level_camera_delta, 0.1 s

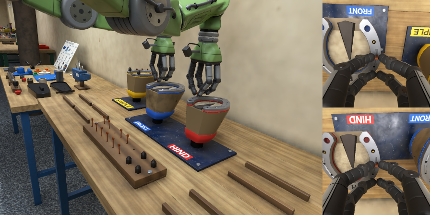R 140 180 695, 0 100 0, -60 0 80, 5, tips 19 -10 147, 18 12 148, -18 7 146, -18 -8 146. L 11 181 869, 0 100 0, -60 0 80, 5, tips 18 11 146, 18 -10 147, -18 -7 146, -18 8 146. Base. Camera 346, 2 33 94, 100 -6 0

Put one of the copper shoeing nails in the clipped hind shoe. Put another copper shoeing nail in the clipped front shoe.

R500503500500500500506t500495499i500504499m500505499r500496499 L500503500500500500507t500504499i500495499m500495499r500505499 B500500500
